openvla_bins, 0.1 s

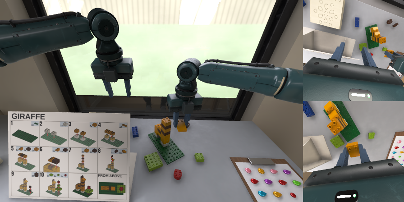R 112 85 475, 0 85 52, 99 -7 11, 30. L -112 -27 433, 1 73 69, 100 -1 -1, 51. Base. Camera 1254, 0 -86 -52

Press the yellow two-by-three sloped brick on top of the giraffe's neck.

118 114 137 128 114 119 3 106 129 124 128 140 136 119 128 128 128
